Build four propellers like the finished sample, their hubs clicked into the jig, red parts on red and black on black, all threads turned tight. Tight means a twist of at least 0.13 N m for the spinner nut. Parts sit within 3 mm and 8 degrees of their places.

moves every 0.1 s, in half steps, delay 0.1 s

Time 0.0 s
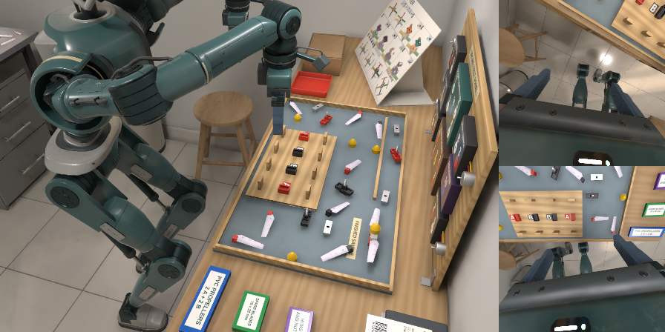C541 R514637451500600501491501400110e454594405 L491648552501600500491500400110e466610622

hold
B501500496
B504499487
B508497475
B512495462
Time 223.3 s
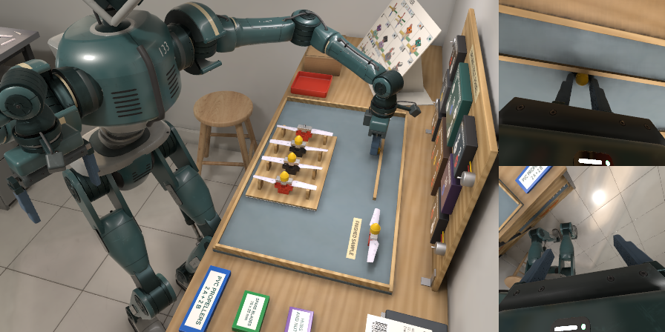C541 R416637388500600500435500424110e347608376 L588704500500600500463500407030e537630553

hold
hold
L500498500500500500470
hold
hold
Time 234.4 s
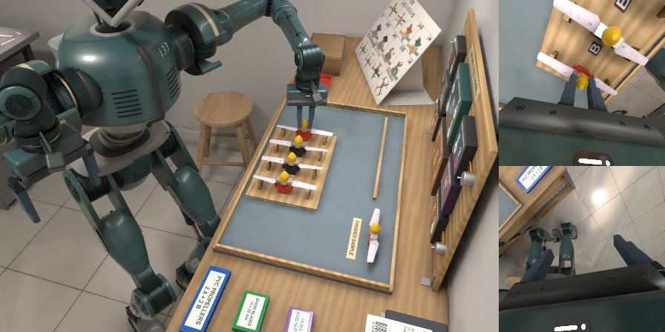C541 R416637388500600500435500424110e347609375 L538690514501600500401501515020e514620585

L498502500500618502500
L498502500500620502500
L498502500500620502500
L498502500500618502500
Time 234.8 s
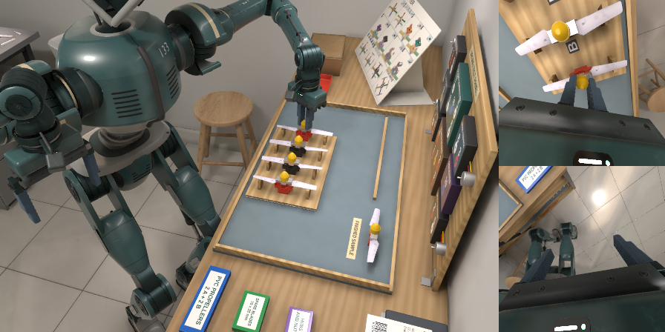C541 R416637388500600500435500424110e347609375 L538690514501600499446501584020e514619585

L498502500500618502500e502506500
L498502500500618502500
L498502500500618502500
L498502500500618502500
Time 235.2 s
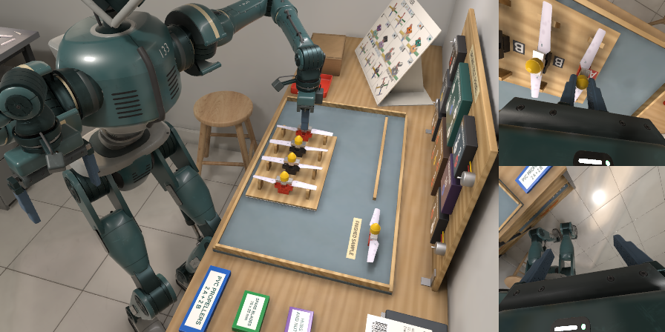C541 R416638388500600501435500424110e347609375 L538690514500600500517500599020e514620585

L498502500500620502500
L498502500500612502500
L498502500500572500500
hold
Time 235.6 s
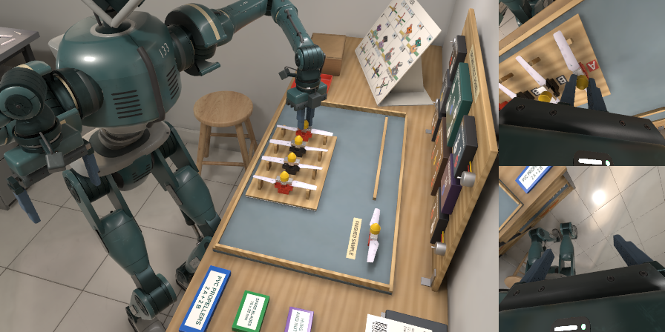C541 R416637388500600500435500424110e347609375 L538690514500600500588500547020e514619585

hold
hold
L498500500502500502510
hold
hold
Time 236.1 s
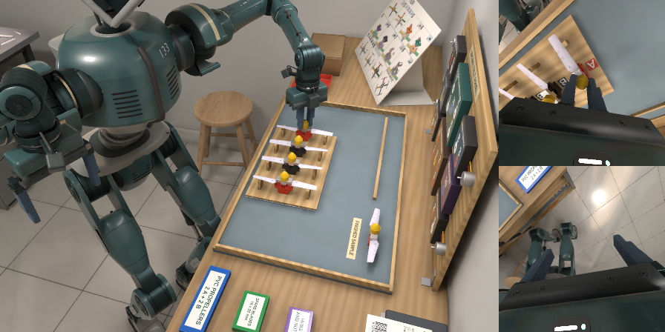C541 R416637388500600500435500424110e347609375 L538690514501600500590500543020e514619584

hold
hold
hold
L502500500500474500500
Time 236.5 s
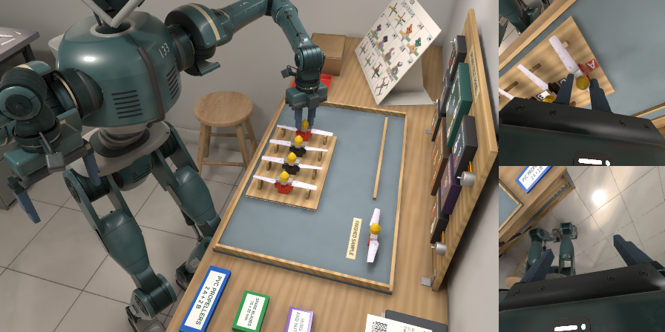C541 R416637388500600500435500424110e347609375 L537690514500600500591500542030e514619584

L502500500500428498500
L500500500500394498500
L500500500500382500500
L500500500500380500500
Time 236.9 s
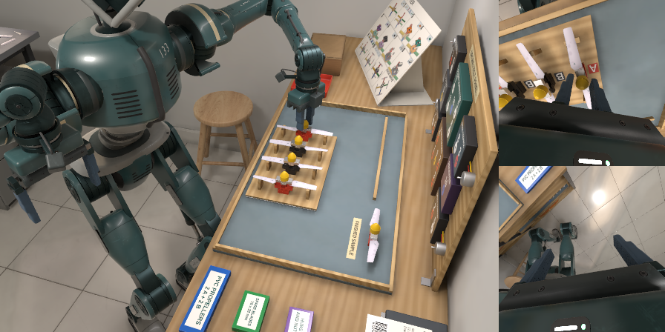C541 R416637388500600500435500424110e347609375 L537690514500600500564500577030e514619584

L500500500500380500500
L500500500500382498500
L500500500500382498500
L500500500500380500500e500508502
